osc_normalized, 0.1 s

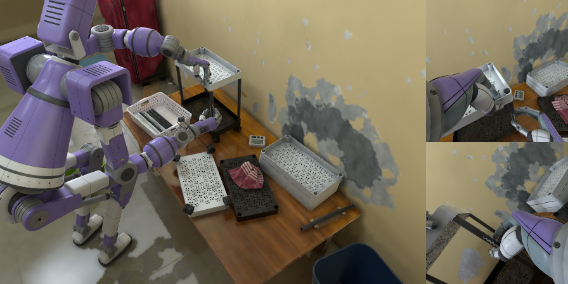R 606 -281 211, 90 43 -4, 43 -90 2, 21, tips 15 29 124, 21 65 126, 4 65 125, -12 65 122. L 621 -244 346, -11 -33 -94, -90 44 -5, 0, tips 16 -38 124, 21 -50 125, 4 -49 124, -12 -48 121. Base. Camera -369 -972 1164, 59 42 -69, 56 -83 -3

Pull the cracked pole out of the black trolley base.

[0.000, 0.000, 0.000, 0.000, 0.000, 0.000, 0.56, 0.000, 0.000, 0.000, 0.000, 0.000, 0.000, 0.000, 0.000, 0.000, 0.000, 0.000, 0.000, 0.000, 0.000, 0.000, 0.000, 0.000, 0.000, 1.00, 0.000, 0.000, 0.000, 0.000, 0.000, 0.000, 0.000, 0.000, 0.000, 0.000, 0.000, 0.000, 0.000, 0.000, 0.000]
